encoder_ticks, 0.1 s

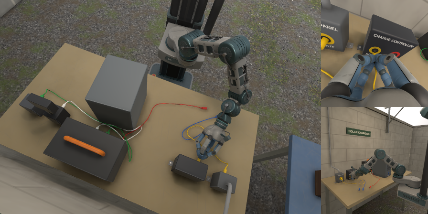R joints -30 -20 46 100 53 -2 162, 715 280 64, 84 -24 -48, -43 -84 -33, 3, tips 0 -8 159, 10 0 160, 0 14 156, -14 0 156. Torso joints 539. Base. Camera 937 54 922, -43 -4 -90, -27 96 9
1701,1823,2575,3191,2652,2026,3891,3,0,-8,159,10,0,160,0,14,156,-14,0,156,539,0,0,2048

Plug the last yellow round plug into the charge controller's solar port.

1704,1825,2578,3185,2650,2026,3886,0,0,5,152,-8,0,150,0,6,152,-6,0,152,539,0,0,2048
